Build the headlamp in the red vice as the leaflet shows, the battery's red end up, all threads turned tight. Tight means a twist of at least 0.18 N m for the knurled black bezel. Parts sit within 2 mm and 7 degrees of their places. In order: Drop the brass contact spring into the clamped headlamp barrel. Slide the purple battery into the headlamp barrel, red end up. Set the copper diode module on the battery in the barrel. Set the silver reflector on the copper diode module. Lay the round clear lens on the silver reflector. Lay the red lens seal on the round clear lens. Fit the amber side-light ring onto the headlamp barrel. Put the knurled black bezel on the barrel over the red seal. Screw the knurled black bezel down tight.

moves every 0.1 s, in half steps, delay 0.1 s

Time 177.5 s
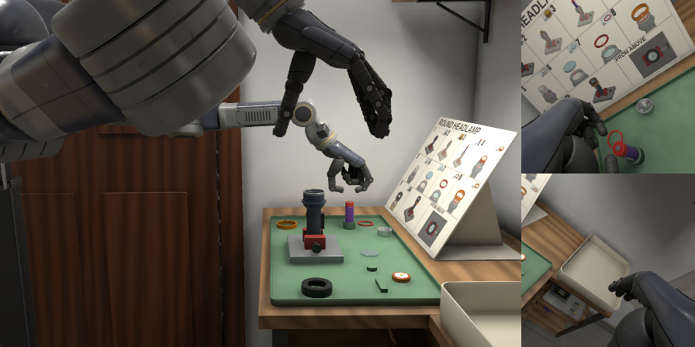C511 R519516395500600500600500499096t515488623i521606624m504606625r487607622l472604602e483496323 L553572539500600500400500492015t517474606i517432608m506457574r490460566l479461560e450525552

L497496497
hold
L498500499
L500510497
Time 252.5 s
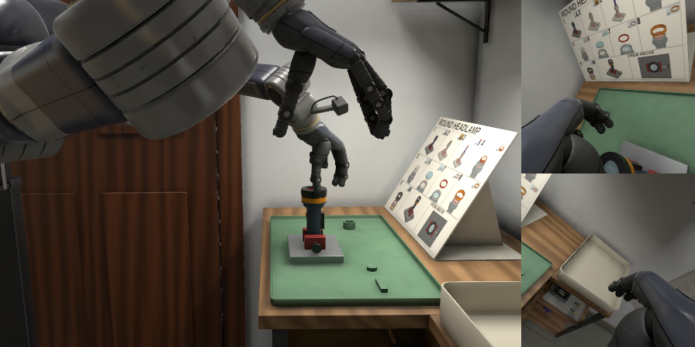C511 R519516395500600500600500499096t515488623i521606624m504606625r487607622l472604602e483496324 L533556497500600500432500427066t518497624i524416626m507416625r490460566l478461559e472497543

L471502515500494500500t493497500
L475500520500496500500t496495500
L482496521t497493500
L487490518t499492500
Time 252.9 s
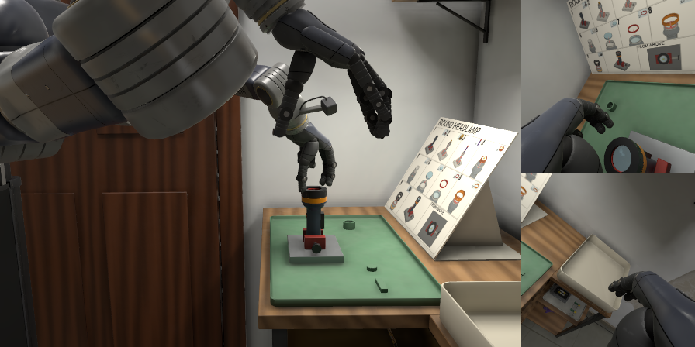C511 R519516395500600500600500499096t515488623i521606624m504606625r487607622l472604602e483496324 L527556500500600500435500424066t511497624i524416626m507416625r490460566l478461559e468497545

L490488505t501493500
L489490491t503496500e505506497
L493492478t504499501e519508490
L496498470t503501501
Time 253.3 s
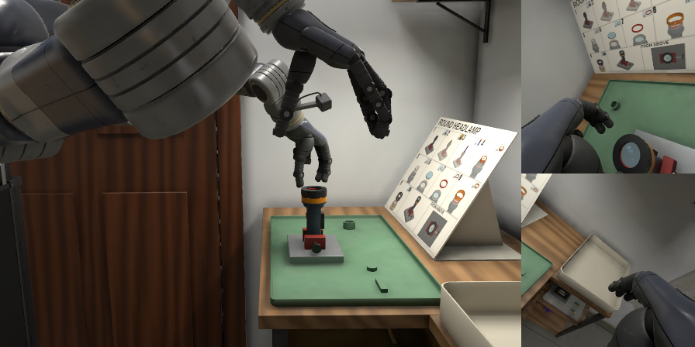C511 R519516395500600500600500499096t515488623i521606624m504606625r487607622l472604602e483496324 L525554501500600500435500424059t512490624i524416626m507416625r490460566l478461559e466497547

L501504474
L503510481
L502514491
L498516499
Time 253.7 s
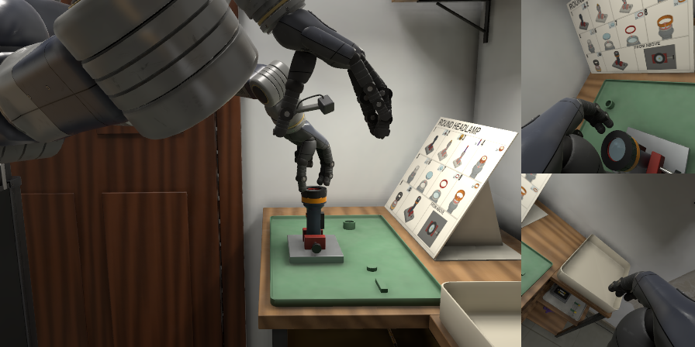C511 R519516395500600500600500499096t515488623i521606624m504606625r487607622l472604602e483496324 L526556496500600500435500424060t515491625i524416626m507416625r490460566l478461559e471498544

L497512500
L498508499
L498504499
hold
